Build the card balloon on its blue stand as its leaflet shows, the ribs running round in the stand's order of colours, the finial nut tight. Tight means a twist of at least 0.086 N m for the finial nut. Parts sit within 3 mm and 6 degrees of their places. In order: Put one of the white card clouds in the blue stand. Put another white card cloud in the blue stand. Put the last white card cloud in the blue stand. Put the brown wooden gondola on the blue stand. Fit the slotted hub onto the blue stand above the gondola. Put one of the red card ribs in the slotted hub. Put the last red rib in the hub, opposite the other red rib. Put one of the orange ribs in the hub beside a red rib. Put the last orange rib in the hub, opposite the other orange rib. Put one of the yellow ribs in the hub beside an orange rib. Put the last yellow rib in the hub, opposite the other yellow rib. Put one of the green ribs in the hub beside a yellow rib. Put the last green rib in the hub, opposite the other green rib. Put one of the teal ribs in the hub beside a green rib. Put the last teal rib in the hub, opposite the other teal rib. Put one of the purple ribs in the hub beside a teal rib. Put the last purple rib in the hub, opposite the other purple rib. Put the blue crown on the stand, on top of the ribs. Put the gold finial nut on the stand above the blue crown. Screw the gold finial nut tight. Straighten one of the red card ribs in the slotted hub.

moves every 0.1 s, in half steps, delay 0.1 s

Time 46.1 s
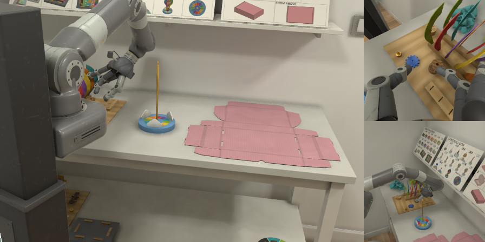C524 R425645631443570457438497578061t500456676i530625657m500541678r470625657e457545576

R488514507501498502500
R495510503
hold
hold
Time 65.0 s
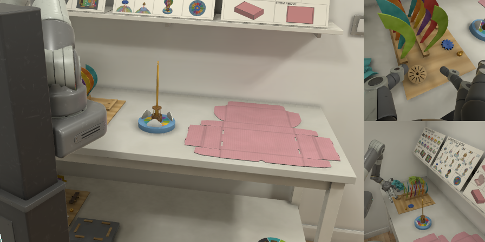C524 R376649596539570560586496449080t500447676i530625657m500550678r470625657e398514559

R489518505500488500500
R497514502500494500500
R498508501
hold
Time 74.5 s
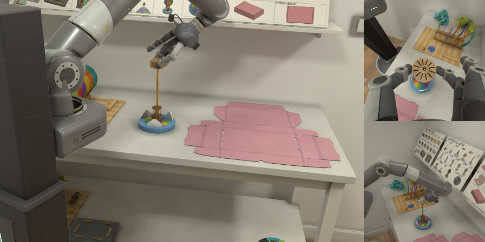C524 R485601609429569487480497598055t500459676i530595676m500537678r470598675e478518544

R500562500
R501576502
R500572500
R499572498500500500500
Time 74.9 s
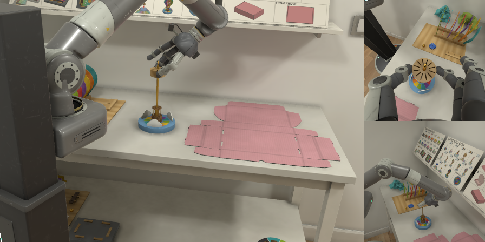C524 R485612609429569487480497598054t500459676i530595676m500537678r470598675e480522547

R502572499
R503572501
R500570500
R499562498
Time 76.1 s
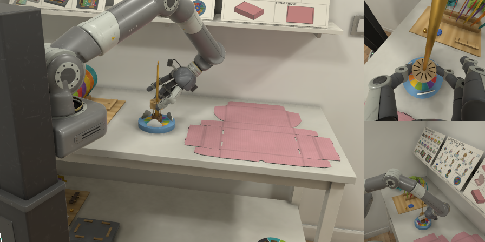C524 R485643609429569487480497598054t500459676i530595676m500537678r470598675e486538554

hold
Rt500505499i500499500m500493499
Rt500502500i500499500m500498500
Rt500499500i500501500m500501500
Rt500498500i500501500m500502500
Rt500496500m500503500
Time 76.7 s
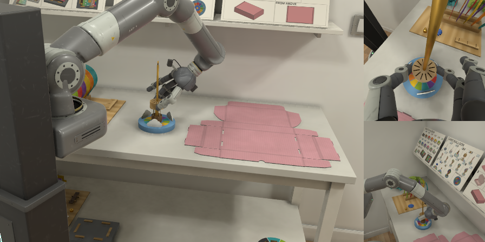C524 R485643609429569487480497598057t500458676i530595676m500538678r470598675e486538554

Rt500495500m500504500
Rt500491500i500514492m500509500r500513492
Rt500493500i500521487r500520488
Ri500520487m500506500r500520487
Ri500516489r500514489
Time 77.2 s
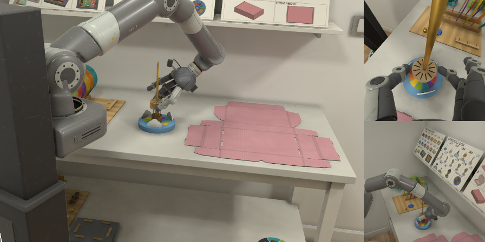C524 R485643609429569487480497598072t500451676i530606671m500546678r470608670e486538554

Ri500510492r500508493
Ri500507494m500501500r500505495
Rr500504497
hold
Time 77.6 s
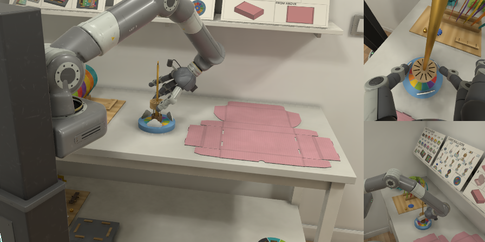C524 R485643609429569487480497598076t500449676i530622659m500548678r470622659e486538554

Ri500501499
R502498499t500504500m500496500
R513490501t500512500m500488500
R522484505t500512500m500488500
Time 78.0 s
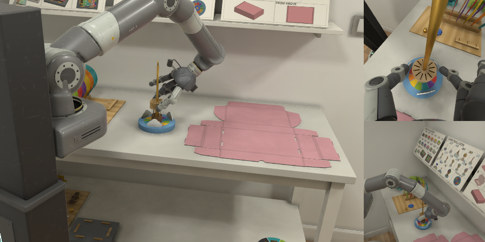C524 R485643609429569487480497598075t500450676i530624657m500548678r470625657e486538554

R527480505t500512500m500488500
R527480505t500512500m500488500
R528478511502500499500t500512500m500488500
R524476520502500496500t500512500m500488500
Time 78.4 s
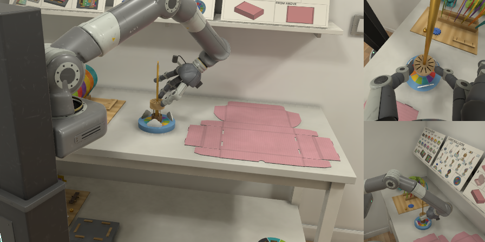C524 R491639610429569487480497598047t500463676i530624657m500534678r470625657e487539554

R512472542503504489500t500512500m500488500
R496472564505506482500t500506500m500497500
R471474577508510476500t500507498i500498502m500490497r500499501
R449478580511514469500t500503500i500501500m500496500r500500499
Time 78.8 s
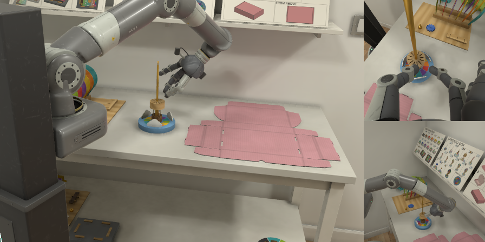C524 R494633619434575491482496598022t500476676i530624657m500521678r470625657e485538555

R425482569511514469500t500505498i500500501m500494498r500499500
R406486550508514471500t500513495i500495504m500483493r500497502
R390488524506514468500t500501500i500499500m500499500r500503497
R378488501505514466500t500506498i500499501m500491497r500503497
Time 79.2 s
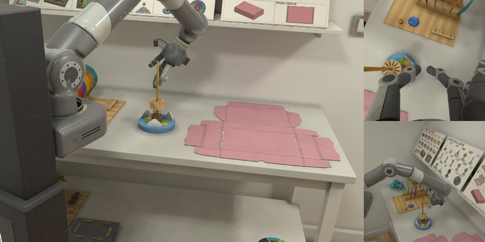C524 R479630634451587501491493599007t500482674i530623658m500512675r470619662e469524557

R369486483503514467500t500497503i500506494m500509505r500507494
R372488477501514468500t500501500i500505496m500498500r500505495
R378490475501514471500t500497502i500505496m500508503r500506494
R382492475501514471500
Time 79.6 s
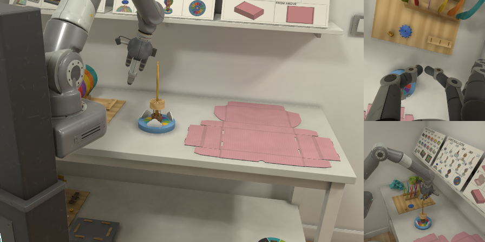C524 R452628632475596508500492600004t500484674i530620661m500511676r470620661e445504550

R388492476499512472500m500505502r500503497e426468469
R388494476497512473500r500503497e447478476
R397496480497512476500r500506495e447488486
R408498485498510478500e440496495
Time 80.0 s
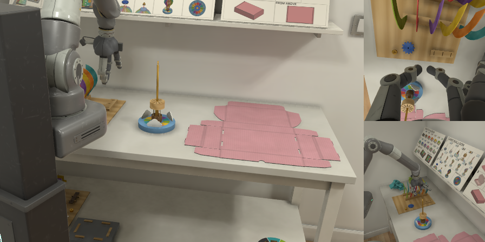C524 R427626627496599509509491599010t500482675i530624657m500516678r470618663e428496543

R426502488497508481500
R446506489497506488500
R464510495497504492500
R477512498
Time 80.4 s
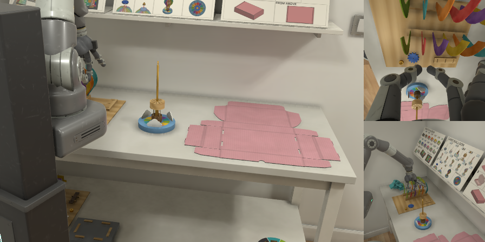C524 R410627624510599507514491599011t500482675i530625657m500516678r470624657e416496542

R487510499
hold
hold
hold
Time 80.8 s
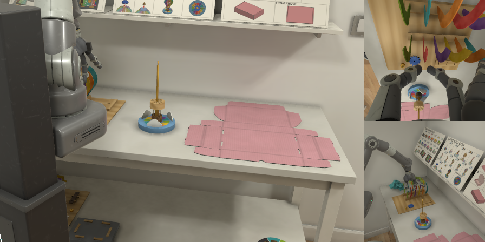C524 R407629623512599507515491599011t500482675i530625657m500516678r470625657e414497544

hold
R494514502
R487526501
R485526502
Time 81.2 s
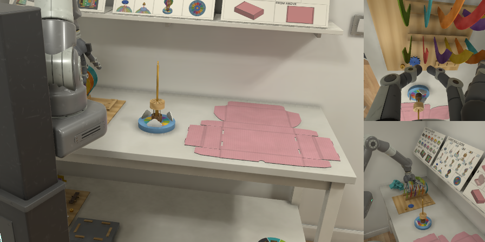C524 R406631623512599507515492599011t500482675i530625657m500516678r470625657e413498544

R489520502
R493516500
R493512500
R494508502
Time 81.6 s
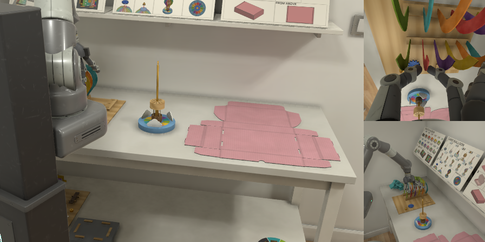C524 R405634624512599508516490598011t500482675i530629653m500516678r470625657e412499547

R496506500
Rt500499501i500495505
Ri500494505
Rt500512497i500497503m500488495r500502498
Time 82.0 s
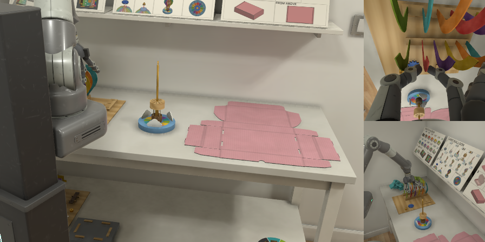C524 R404634624511599509516489598011t500482676i530629653m500516678r470625657e412499547

Rt500519494i500498502m500486495
Ri500494505m500488495r500502498
Ri500495505m500488494r500503497
Ri500494506
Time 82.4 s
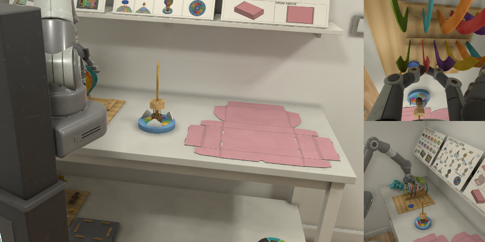C524 R404634624511599509517489598000t500491674i530629652m500511676r470625657e412500547

Ri500490509
Ri500493507
Ri500495505
Rt500510495i500495505
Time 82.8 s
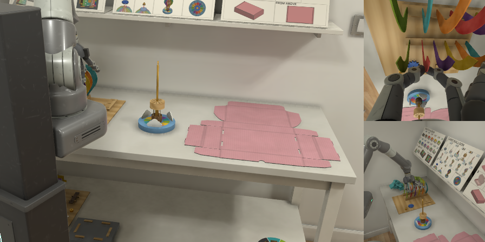C524 R404634624511599509517489598000t500491674i530628654m500511676r470626656e412499546

hold
hold
R497490499
R497476499
R499464498
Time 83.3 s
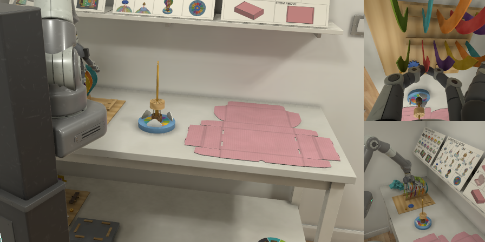C524 R404634624511599509516490598000t500491674i530626656m500511676r470626656e412499546

R504460500497496499500i500505495
R520462502498490501500i500504496
R539468502499484503500
R563472503500474504500
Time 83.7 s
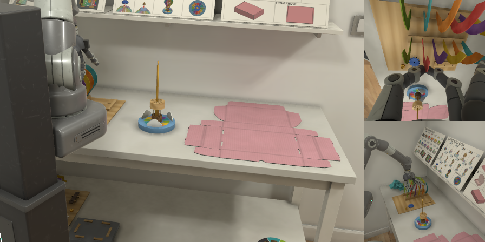C524 R406625624511599508512491599000t500491674i530626656m500511676r470626656e414496542

R584474506500464507500i500503497
R601476507499456510500
R611478508499454510500
R615478510498452508500
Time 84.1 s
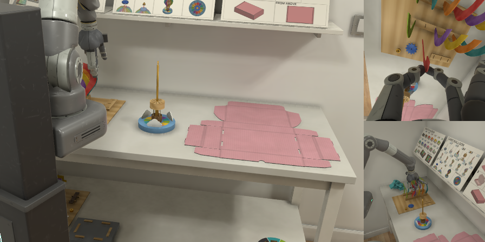C524 R423620625504599510486491599000t500491674i530626656m500511676r470626656e425493538

R617478509496450509500
R617480509496450509500
R621480511496448509500
R621478511494448509500
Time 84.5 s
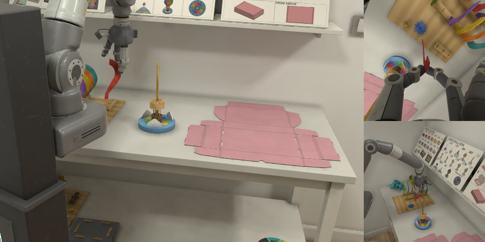C524 R448615627494600507451490587000t500491674i530626655m500511676r470626656e441495538

R621480511493448507500
R612482510493450507500
R599486506494458506500
R580492507495466503500
